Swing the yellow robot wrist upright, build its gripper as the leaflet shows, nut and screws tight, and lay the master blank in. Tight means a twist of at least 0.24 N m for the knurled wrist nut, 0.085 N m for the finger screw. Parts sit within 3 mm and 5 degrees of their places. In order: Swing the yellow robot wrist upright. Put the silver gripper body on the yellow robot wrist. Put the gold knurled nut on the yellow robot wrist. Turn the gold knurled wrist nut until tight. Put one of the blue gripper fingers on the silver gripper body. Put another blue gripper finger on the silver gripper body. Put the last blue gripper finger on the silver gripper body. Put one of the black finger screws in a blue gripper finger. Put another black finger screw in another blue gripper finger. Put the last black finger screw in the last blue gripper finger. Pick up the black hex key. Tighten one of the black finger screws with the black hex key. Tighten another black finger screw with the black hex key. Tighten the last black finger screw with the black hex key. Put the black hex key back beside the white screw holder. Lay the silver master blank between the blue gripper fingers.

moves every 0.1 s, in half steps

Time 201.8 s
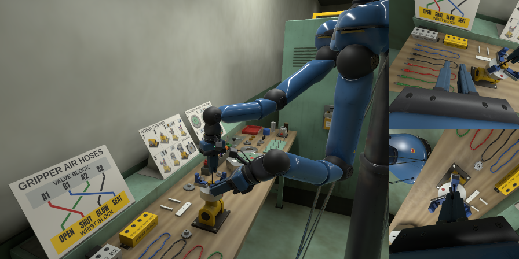C517 R513621494500600500411500453004e584555532 L511614445426557535543500590020e621604462

R502498501501384498500
R502498501500384500500
R503500504500382500500
R501500503500382500500
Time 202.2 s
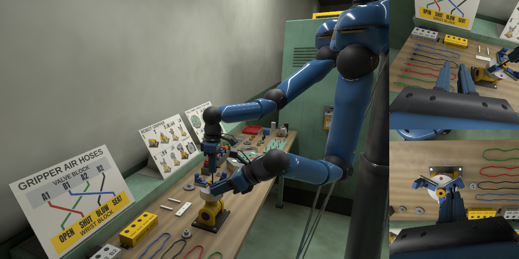C517 R513621495500600500480500402004e584555532 L511614445426557535543500590020e621604462

R501500503498384499500
R500500500500384500500
R499500502500382500500
R500498500500382500500
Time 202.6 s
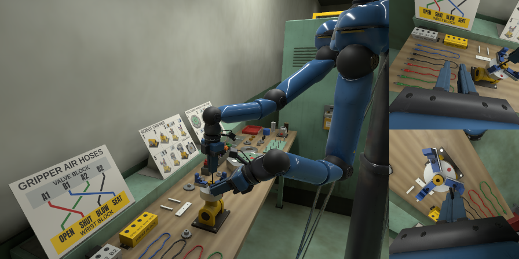C517 R513621495501600500563500423004e584555532 L511614445426557535543500590020e621604462

R500498500500384500500
R500500500500384500500
R499500502500382500500
R499498502500384500500
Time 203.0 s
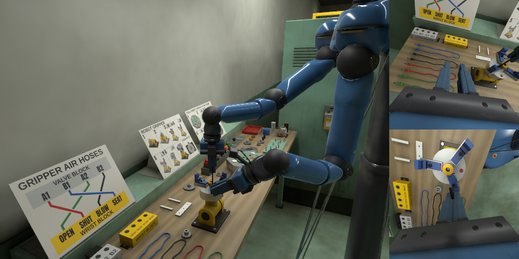C517 R513621495501600500600499500004e583555532 L511614445426557535543500590020e621604462

R498498499500384500500
R498498499500382500500
R500500500500382500500
R500500500500384500500
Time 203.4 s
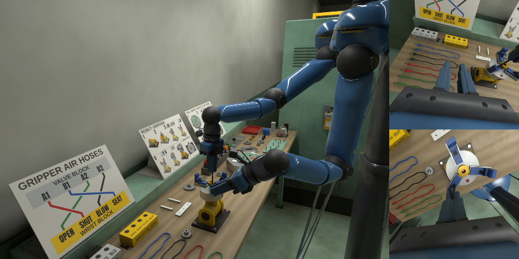C517 R513621495500600500563499578004e583554532 L511614445426557535543500590020e621604462

R501500498500392500500
R501508498498432499500
R500514500498476499500
R499510502499496502500
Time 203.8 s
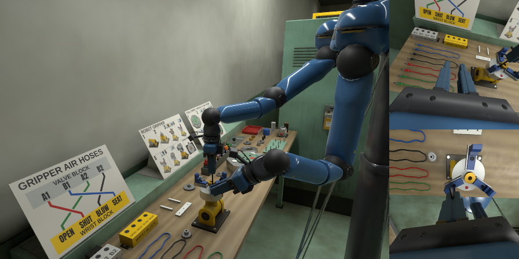C517 R513622495500600500526500597005e583553532 L511614445426557535543500590020e621604462

hold
hold
R502502501501550498500
R502502501501600498500
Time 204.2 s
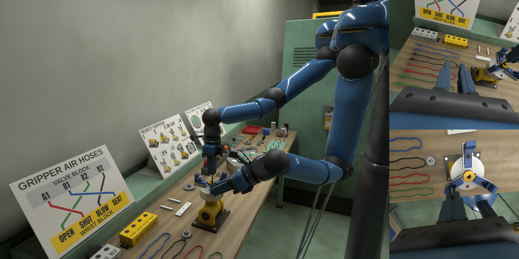C517 R513623495500600500550500587004e583554532 L511614445426557535543500590020e621604462

R502502501500616500500
R502502501500616500500
R502502501500618500500
R502502501500618500500
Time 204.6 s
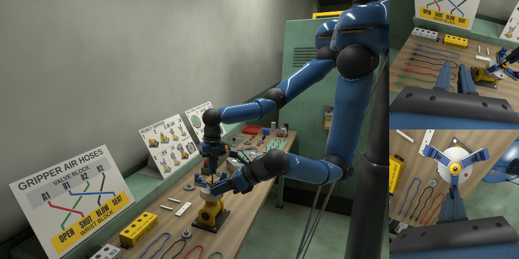C517 R513623495500600500599500516004e583554532 L511614445426557535543500590020e621604462

R503502499500616500500
R503502499498618499500
R503502499498618499500
R501502498498618499500
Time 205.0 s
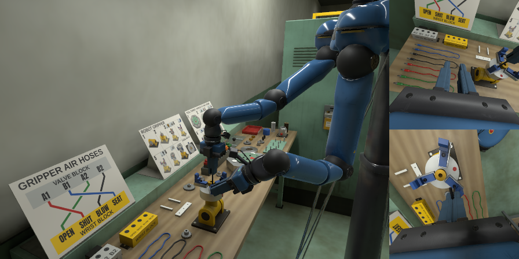C517 R513623495500600500575500434004e584555532 L511614445426557535543500590020e621604462

R501502498500616500500
R501502498500616500500
R501502498500618500500
R501502498498618499500
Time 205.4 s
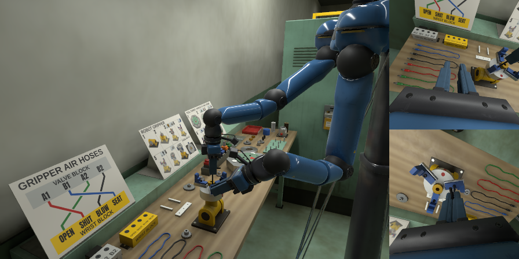C517 R513623495500600500496500400004e584555532 L511614445426557535543500590020e621604462

R500502500498616499500
R500502500500618500500
R498502499500618500500
R498502499500616500500
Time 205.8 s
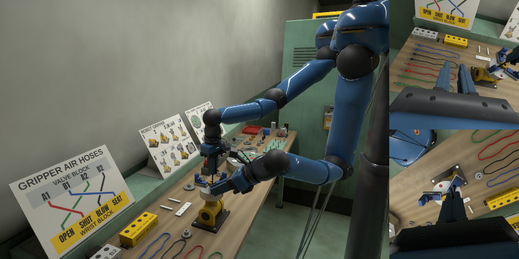C517 R513623495500600500420500440004e583554532 L511614445426557535543500590020e621604462

R498502499500618500500
R498502499500618500500
R500502500500616500500
R499502502500616500500
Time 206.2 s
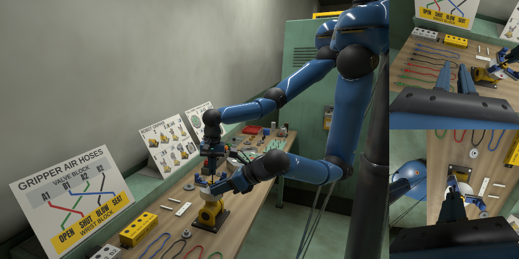C517 R513623494500600500403500524004e583554531 L511614445426557535543500590020e621604462

R499502502500618500500
R499502502500610500500
R500502500500568500500
hold
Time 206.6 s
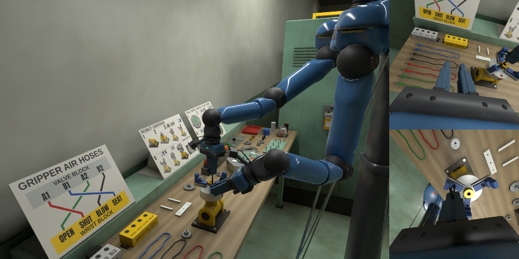C517 R513623495500600500436500577004e583553532 L511614445426557535543500590020e621604462

hold
R500502500500500500500
hold
hold
R502494501
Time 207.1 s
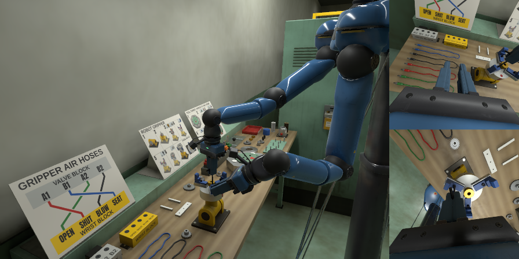C517 R513623495500600500437500577004e583553531 L511614445426557535543500590020e621604462

R502486501500490500500
R500486500501450498500
R501492498500406500500
R503498499500386500500
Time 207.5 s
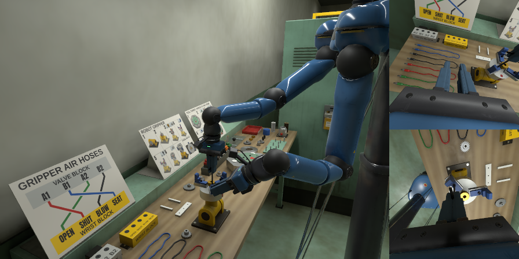C517 R513621495500600500408500539004e583554532 L511614445426557535543500590020e621604462

R503500499500384500500
R500498500500384500500
R502500501500384500500
R502500501500384500500
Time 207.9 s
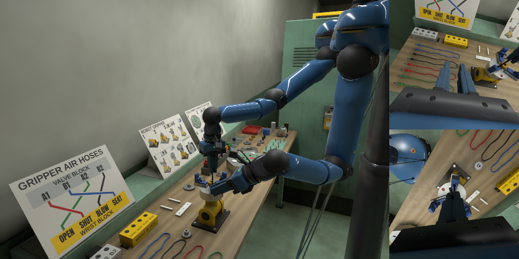C517 R513621495500600500411500454004e583555532 L511614445426557535543500590020e621604462

R502500501500382500500
R502498501500382500500
R501498503500384500500
R501498503500384500500
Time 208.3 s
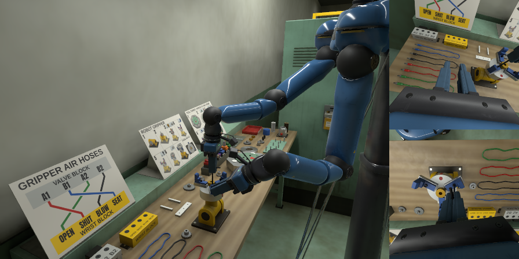C517 R513621495500600500480500402004e584555532 L511614445426557535543500590020e621604462

R501500503501384498500
R500500500501382498500
R500500500500382500500
R500498500500384500500
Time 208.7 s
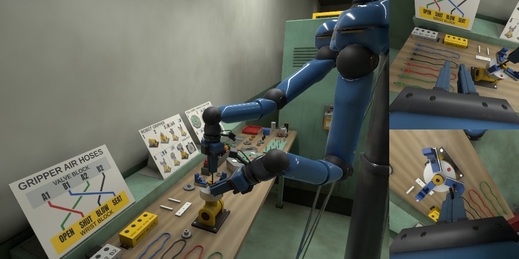C517 R513621495501600500563500423004e584555532 L511614445426557535543500590020e621604462

R499500502500384500500
R499498502500382500500
R499500502500384500500
R500500500500384500500
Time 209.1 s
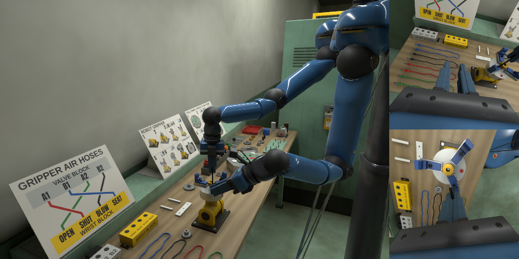C517 R513621495500600500600500500004e583555532 L511614445426557535543500590020e621604462

R498498499500382500500
R500498500500382500500
R500498500498384499500
R500500500498384499500
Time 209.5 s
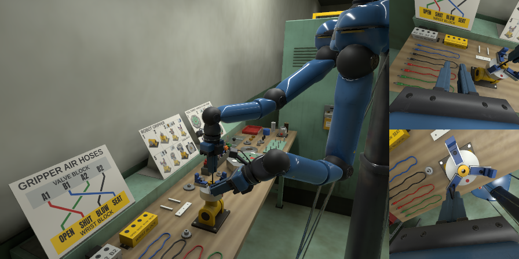C517 R513621495501600500563500577004e583554532 L511614445426557535543500590020e621604462

R498500499500392500500
R501508498500432500500
R501514498499476502500
R500510500499496502500
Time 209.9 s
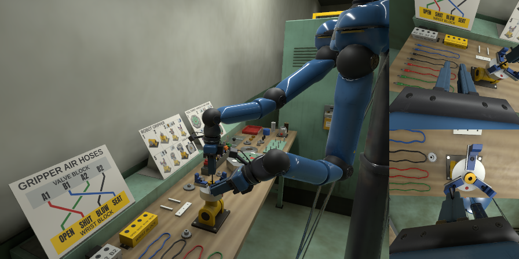C517 R513623495500600500527500596005e583554532 L511614445426557535543500590020e621604462

R502504501
hold
hold
R500502500501550498500
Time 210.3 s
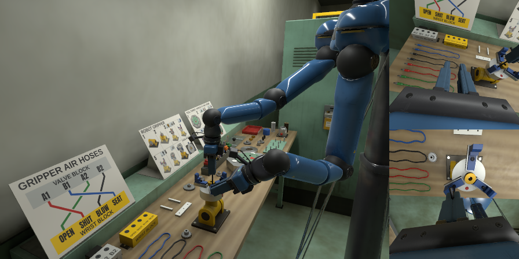C517 R513623495500600500531500595004e583554532 L511614445426557535543500590020e621604462

R502502501501598498500
R502502501500614500500
R502502501500616500500
R502502501500618500500
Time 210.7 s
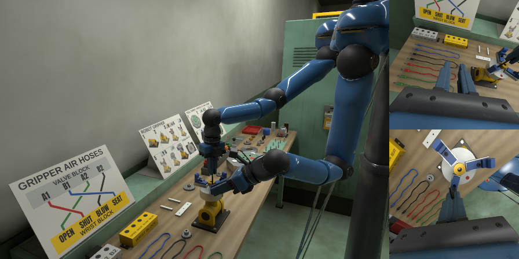C517 R513623495500600500593500538004e583554532 L511614445426557535543500590020e621604462

R502502501500618500500
R502502501500618500500
R503502499500616500500
R503502499500616500500
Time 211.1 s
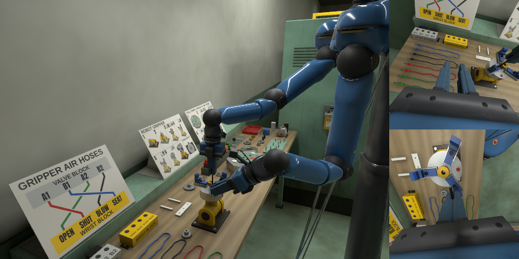C517 R513623495500600501588500452004e583555532 L511614445426557535543500590020e621604462

R503502499498616499500
R503502499498618499500
R501502498500618500500
R501502498500616500500
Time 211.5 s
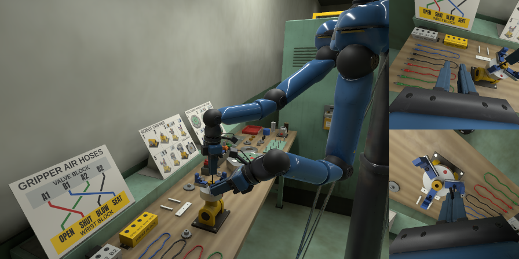C517 R513623495500600500518500402004e584555532 L511614445426557535543500590020e621604462

R501502498498616499500
R500502500498616499500
R500502500500618500500
R500502500500618500500
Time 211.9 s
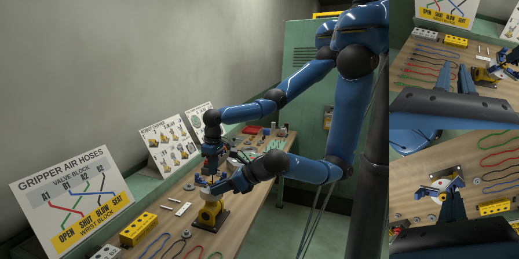C517 R513623495500600500435500424004e584555532 L511614445426557535543500590020e621604462

R498502499500616500500
R498502499500616500500
R498502499500618500500
R500502500500618500500
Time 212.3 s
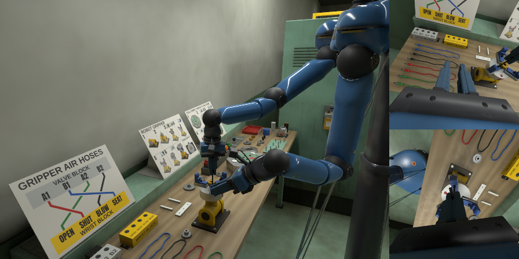C517 R513623495500600500400500502004e583553531 L511614445426557535543500590020e621604462

R500502500500616500500
R499502502500616500500
R499502502500608500500
R499502502500568500500
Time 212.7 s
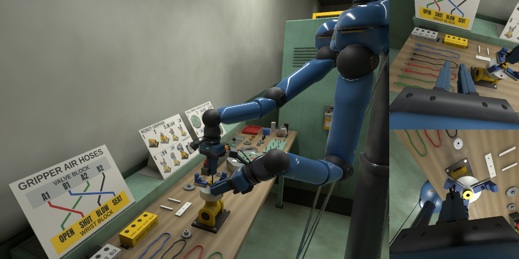C517 R513623495500600500433500574004e583553531 L511614445426557535543500590020e621604462

R500502500500524500500
hold
hold
R500494500
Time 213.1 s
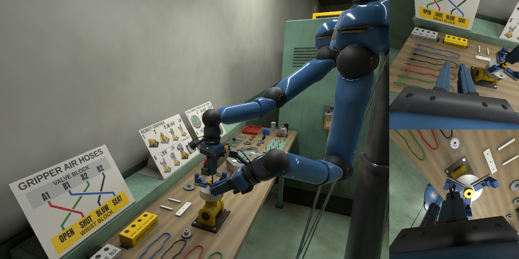C517 R513623495500600500436500577004e583553531 L511614445426557535543500590020e621604462

R500488500500492500500
R500486500500450500500
R503492499500406500500
R503498499500386500500
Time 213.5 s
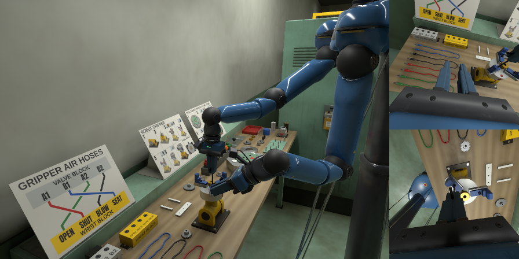C517 R513621495500600500408500539004e583554532 L511614445426557535543500590020e621604462

R502500501500384500500
R502500501500384500500
R502500501500384500500
R502500501498384499500
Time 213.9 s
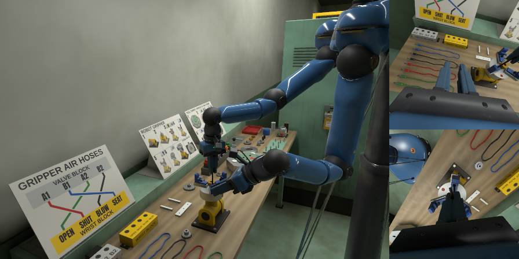C517 R513622495500600500411500454004e584555532 L511614445426557535543500590020e621604462

R502498501498384499500
R502498501500382500500
R502498501500382500500
R502500501500384500500
